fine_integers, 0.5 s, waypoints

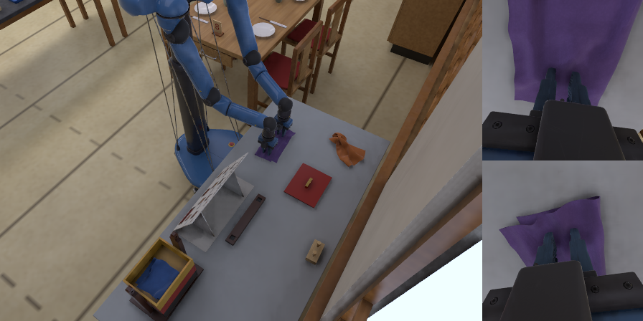R 520 -132 14, 1 0 -100, -100 1 -1, 22. L 521 27 14, 0 0 -100, -100 1 0, 20. Base. Camera 1024 -1156 1531, -32 48 -82, 84 55 0
52014,-13164,1357,-22085,22258,-74,2192,52088,2655,1355,22123,-22299,28,2010,0,0,0

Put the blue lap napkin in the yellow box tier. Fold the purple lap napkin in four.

51570,-13215,957,-22091,22245,-49,943,51535,2771,955,22098,-22297,-49,1026,-2,6,1
